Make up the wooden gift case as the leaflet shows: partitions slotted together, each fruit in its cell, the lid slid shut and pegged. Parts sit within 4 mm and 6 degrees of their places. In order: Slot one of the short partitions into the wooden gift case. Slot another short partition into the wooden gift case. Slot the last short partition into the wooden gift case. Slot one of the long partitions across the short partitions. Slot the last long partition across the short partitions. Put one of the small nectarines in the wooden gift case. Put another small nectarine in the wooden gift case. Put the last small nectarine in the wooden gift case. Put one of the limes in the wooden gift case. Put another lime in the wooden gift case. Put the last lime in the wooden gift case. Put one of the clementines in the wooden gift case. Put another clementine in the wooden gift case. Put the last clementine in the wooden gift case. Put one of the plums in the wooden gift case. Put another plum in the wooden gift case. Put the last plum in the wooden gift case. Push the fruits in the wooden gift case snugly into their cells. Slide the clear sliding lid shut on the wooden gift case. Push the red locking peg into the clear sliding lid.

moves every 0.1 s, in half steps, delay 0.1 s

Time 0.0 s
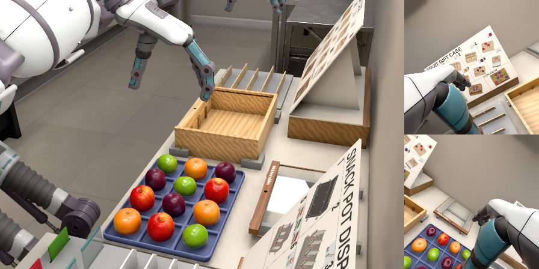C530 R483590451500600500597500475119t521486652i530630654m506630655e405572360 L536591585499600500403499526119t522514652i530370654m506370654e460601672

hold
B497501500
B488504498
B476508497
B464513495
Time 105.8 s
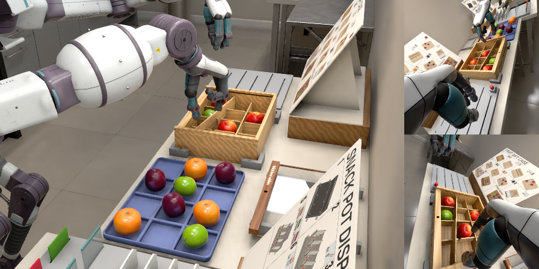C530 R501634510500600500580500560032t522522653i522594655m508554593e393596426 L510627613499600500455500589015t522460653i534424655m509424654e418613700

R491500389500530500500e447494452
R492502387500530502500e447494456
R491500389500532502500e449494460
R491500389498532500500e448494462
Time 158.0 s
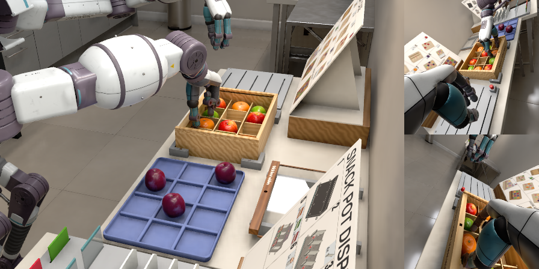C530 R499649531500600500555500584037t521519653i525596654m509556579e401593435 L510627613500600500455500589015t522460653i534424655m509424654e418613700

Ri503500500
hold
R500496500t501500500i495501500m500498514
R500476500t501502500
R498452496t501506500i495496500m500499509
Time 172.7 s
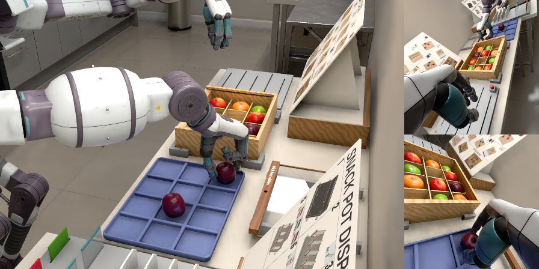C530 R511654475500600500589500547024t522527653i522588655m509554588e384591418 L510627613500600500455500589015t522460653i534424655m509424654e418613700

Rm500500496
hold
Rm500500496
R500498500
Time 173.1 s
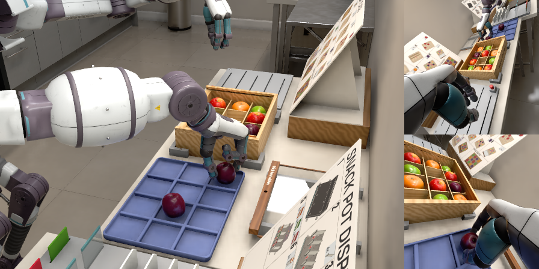C530 R511654475500600500589500547023t522527653i522587655m509554583e384591418 L510627613500600500455500589015t522460653i534424655m509424654e418613700

R500488500
R500476500m500501498
R500464500
R500452502
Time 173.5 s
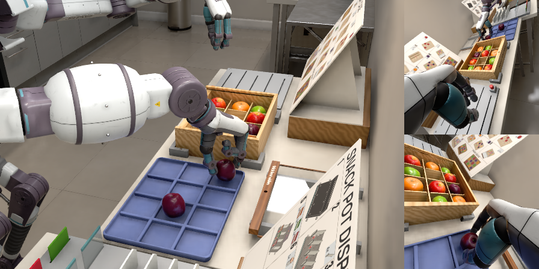C530 R511651475500600500589500547024t522527653i522587655m509554580e384590418 L510627613500600500455500589015t522460653i534424655m509424654e418613700

R502426506m500501499e500464504
R503410518e505452510
R506424553e520456523
R512456587e536470536
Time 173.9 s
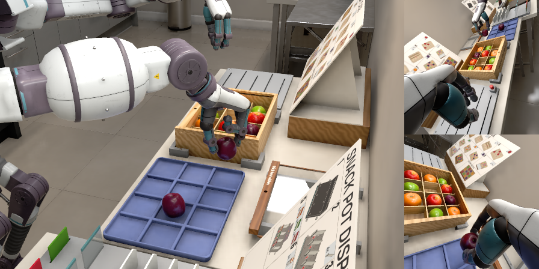C530 R511636478501600500589500546024t522527653i522587655m509556579e384584419 L510627613500600500455500589015t522460653i534424655m509424654e418613700

R517484607e543476545
R516494613e547484549
R514498615e545486551
R514498613e546488555
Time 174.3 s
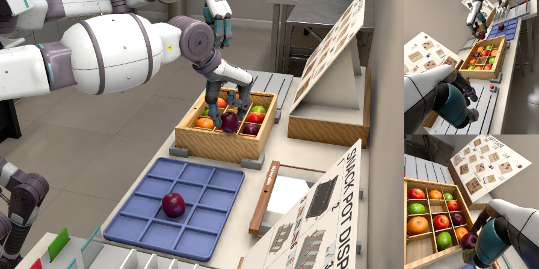C530 R515632501500600500588500547024t522527653i522587655m509556579e393578428 L510627613500600500455500589015t522460653i534424655m509424654e418614700

R514500613e546488559
R516500613e546488563
R517500611e546486567
R513502605e542492565
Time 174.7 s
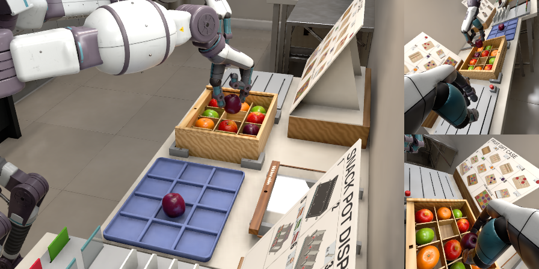C530 R518632525500600500589500547024t522527653i522587655m509556579e403575441 L510627613500600500455500589015t522460653i534424655m509424654e418613700

R510498583e531492552
R506496555e518494533
R502498526
hold
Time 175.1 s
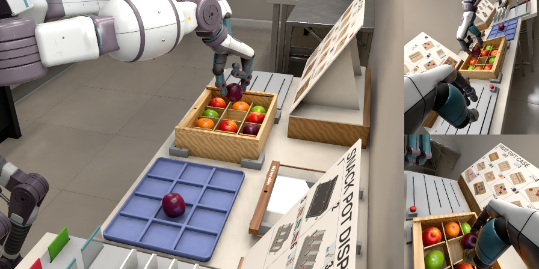C530 R519632540500600500589500547024t522527653i522587655m509556579e410574452 L510627613500600500455500589015t522460653i534424655m509424654e418613700

hold
hold
R502518502
R504536502
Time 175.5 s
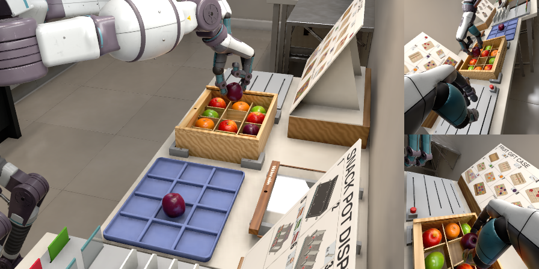C530 R519632541500600500589500546024t522527653i522587655m509556579e410574453 L510627613500600500455500589015t522460653i534424655m509424654e418614700

R504548502
R502548502e506520502
R500546502e502516500
R500538502e504514502
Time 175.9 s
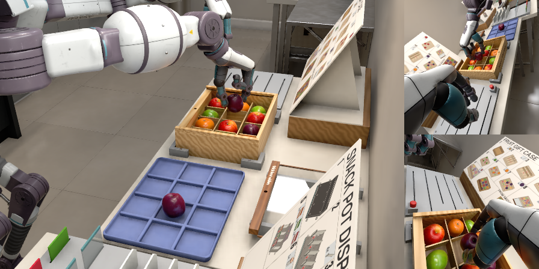C530 R520642541500600500588500547024t522527653i522587655m509556579e411578453 L510627613500600500455500589015t522460653i534424655m509424654e418614700

R500532500
R500528500
R500516500
hold
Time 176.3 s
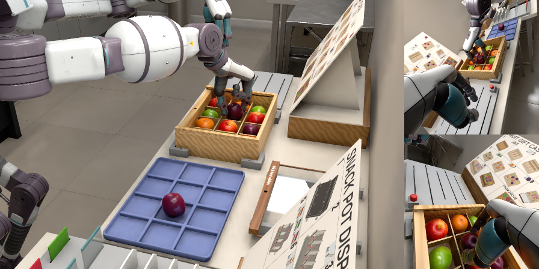C530 R520649541500600500589500547024t522527653i522587655m509556579e412582453 L510627613500600500455500589015t522460653i534424655m509424654e418613700

hold
hold
hold
Rt498495500i500505500
Rt497492500
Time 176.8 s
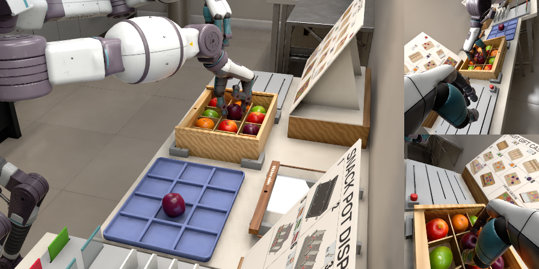C530 R520649541500600500589500547024t522527653i522587655m509556579e412582453 L510627613500600500455500589015t522460653i534424655m509424654e418613700

Rt497492500
R500500500t499496500i499504500
Rt500502500i502501500
hold
